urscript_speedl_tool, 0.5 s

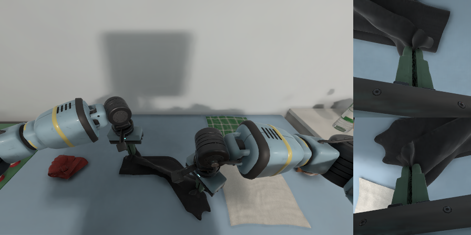R 79 459 191, 0 100 0, -58 0 81, 3. L -184 459 331, 0 100 0, -100 0 0, 3. Base. Head 0 40. Camera 1336, 0 64 77, 100 0 0

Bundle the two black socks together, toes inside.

speedl(in_tool([0.029, -0.014, 0.070, 0.00, 0.00, 0.00]), a=5) # right
rq_move(251) # right
speedl(in_tool([0.029, 0.015, 0.070, 0.00, 0.00, 0.00]), a=5) # left
rq_move(252) # left
set_base([0.000, 0.000, 0.000])
set_head([0.00, 0.00])
